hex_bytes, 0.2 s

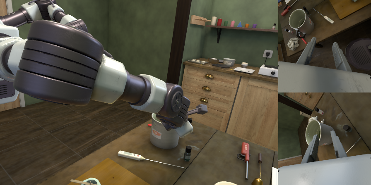R 173 326 600, 31 59 74, 53 54 -65, 37. L -121 259 756, 49 74 -45, -87 41 -28, 50. Camera 467, 3 33 94, 100 -8 0

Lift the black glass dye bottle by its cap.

80D8BD895670659801A4983F8079A88DF95B635851
